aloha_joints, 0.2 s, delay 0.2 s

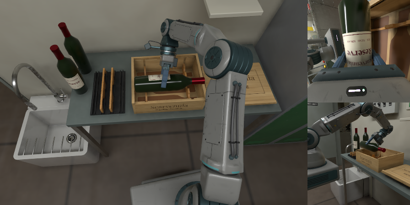R joints 21 58 32 70 -5 101 -68, 546 19 156, -69 29 -66, 67 -9 -74, 73. Torso joints 490. Base. Camera 108 137 824, 47 -8 -88, -19 -98 -1
[0.373, 1.020, 0.567, 1.224, -0.081, 1.759, -1.191, 0.66, 0.490, 0.000, 0.000, 0.000]

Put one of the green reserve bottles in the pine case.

[0.374, 1.038, 0.565, 1.224, -0.082, 1.750, -1.199, 0.57, 0.490, 0.000, 0.000, 0.000]
